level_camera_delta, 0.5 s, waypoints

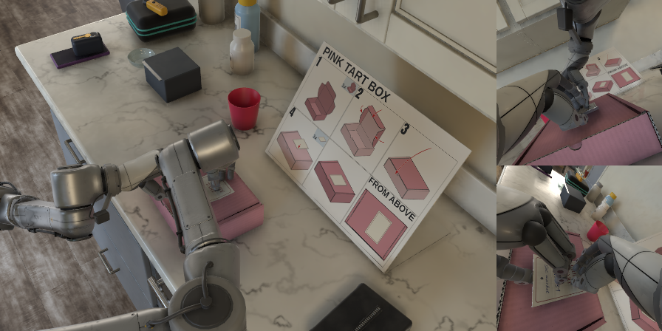R -62 895 846, 1 100 0, 6 0 100, 11, tips 16 37 134, 25 64 135, 7 64 135, -11 65 131. L -119 883 810, 69 71 14, -62 68 -40, 19, tips 15 -31 134, 25 -66 135, 7 -66 135, -12 -67 131. Base. Camera 976, 0 71 70, 100 0 0

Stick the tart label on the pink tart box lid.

R494505496500500500500t500500500i501501500m499501501r500500500 L486497491500500500499t500500500i500500500m500500500r500500500
